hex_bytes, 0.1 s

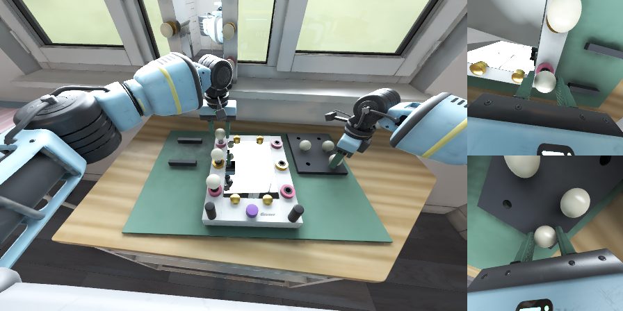R 354 410 352, 0 100 0, 67 0 74, 41. L -48 360 433, 0 100 0, -100 0 4, 41. Base. Camera 458, 0 74 67, 100 0 0

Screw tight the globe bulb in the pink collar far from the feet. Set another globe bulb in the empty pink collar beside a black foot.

8057FF8077F77F9806B5B801804806800800942B2D800800800
